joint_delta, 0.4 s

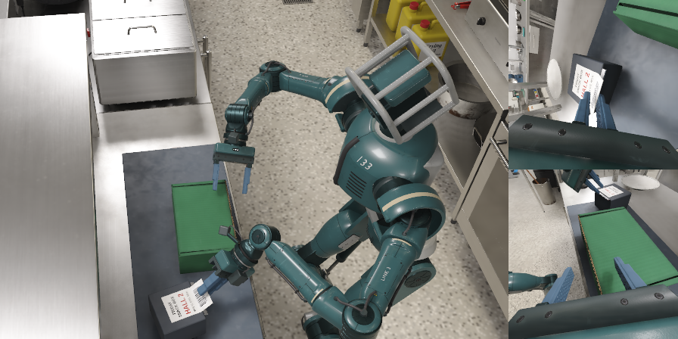R joints 59 53 -56 120 -90 56 -28, 441 -70 125, 24 75 -62, 97 -17 17, 74. L joints 85 53 -86 115 -139 80 -11, 560 241 116, 72 16 -68, -66 -16 -74, 12. Torso joints 372. Base. Camera 695 1098 1525, -18 -65 -74, -98 21 5

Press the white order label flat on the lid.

L504497503493505500494500 B500500500
